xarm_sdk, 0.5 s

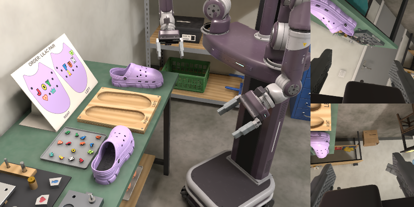R 275 -236 222, 38 72 -58, -89 45 -3, 94. L 397 276 225, 78 -30 -55, 22 95 -21, 94. Base. Camera 1048 849 903, -43 -69 -58, -84 54 -1
right.set_servo_cartesian([275.1, -236.0, 221.8, -176.8, 54.5, -114.1])
right.set_gripper_position(850)
left.set_servo_cartesian([397.1, 275.6, 224.9, -159.1, 54.3, -175.7])
left.set_gripper_position(850)
base.move(0.0, 0.0, 0.0)

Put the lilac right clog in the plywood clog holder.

right.set_servo_cartesian([375.9, -191.7, 218.7, -178.8, 42.1, -99.8])
left.set_servo_cartesian([398.6, 276.0, 223.8, -159.0, 54.3, -175.7])
